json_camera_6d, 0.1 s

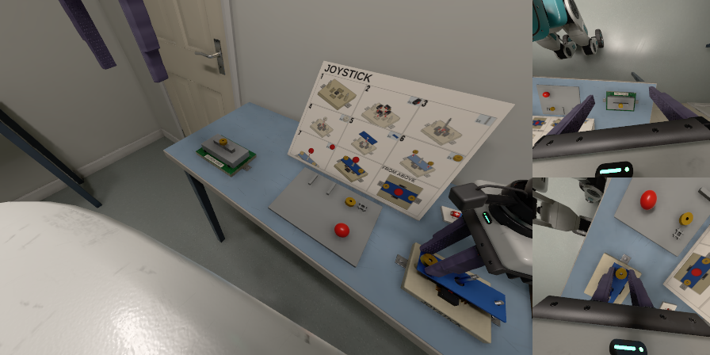R 328 161 363, 0 66 75, 30 -72 63, 33. L -241 -198 326, 0 66 75, -89 -34 30, 128. Base. Camera 444, 0 -66 -75
{"right": {"position": [0.328, 0.161, 0.363], "rotation": [-0.955, -0.222, 0.197, 0.297, -0.716, 0.631], "gripper": 0.033}, "left": {"position": [-0.241, -0.198, 0.326], "rotation": [-0.452, 0.670, -0.589, -0.892, -0.339, 0.299], "gripper": 0.128}, "base": [0.000, 0.000, 0.000]}

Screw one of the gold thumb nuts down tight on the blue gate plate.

{"right": {"position": [0.328, 0.161, 0.362], "rotation": [-0.955, -0.223, 0.197, 0.298, -0.716, 0.631], "gripper": 0.040}, "left": {"position": [-0.241, -0.198, 0.326], "rotation": [-0.452, 0.670, -0.589, -0.892, -0.339, 0.299], "gripper": 0.128}, "base": [0.000, 0.000, 0.000]}
